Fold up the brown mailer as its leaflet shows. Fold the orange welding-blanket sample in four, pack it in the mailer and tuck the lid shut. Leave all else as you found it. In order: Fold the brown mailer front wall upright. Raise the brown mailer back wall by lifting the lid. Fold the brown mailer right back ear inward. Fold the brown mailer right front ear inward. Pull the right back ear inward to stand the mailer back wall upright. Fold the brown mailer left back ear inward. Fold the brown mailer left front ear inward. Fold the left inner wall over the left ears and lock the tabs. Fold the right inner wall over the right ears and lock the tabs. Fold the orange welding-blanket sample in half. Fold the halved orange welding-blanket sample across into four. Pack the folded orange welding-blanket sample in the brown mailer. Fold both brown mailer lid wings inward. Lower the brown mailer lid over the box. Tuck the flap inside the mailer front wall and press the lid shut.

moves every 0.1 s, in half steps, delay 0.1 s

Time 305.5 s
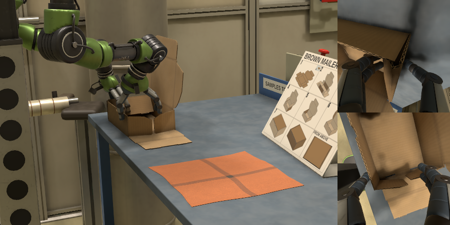C514 R472615704506593536597487519106t500440646i512560647m488566646e429546624 L453626753541590482465533587039t500527644i512469646m488472646e359539728

L500502500512498502500m500509499
L502502501511498501500t500491498i500506499m500508499
L500504500511500501500t500493499
L502502501511500501500t500493499i500504499m500506499
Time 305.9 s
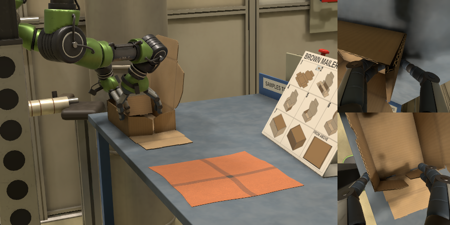C514 R472615704506593536597487519107t500440646i512560647m488566645e429546624 L453627753540591490463526589026t500521643i512476645m488478645e359539732

L502502501512500502500
L501502503511500504500t500493499i500504500m500506499
L501502503511500504500t500493498i500504499m500506498
L501502503511500504500
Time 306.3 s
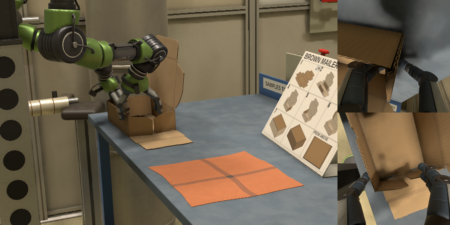C514 R472615704506593536597487519107t500440646i512560647m488566645e429546624 L453627754538592496463519591020t500518643i512479645m488481645e359539735

L502502501511500504500t500492498i500505499m500507498
L499502502511500504500
L499502502509500505500m500506499
L499502502509500505500t500494498i500503500m500506499
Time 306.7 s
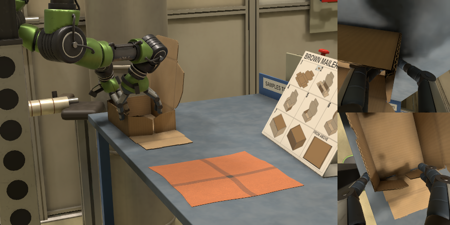C514 R472615704506593536597487519107t500440646i512560647m488566645e429546624 L453628754536593502463512592012t500514643i512484644m488485644e360540738

L499502502507500504500t500494499i500503500
hold
Lt500496500m500504500
Lt500499500i500500501m500502501
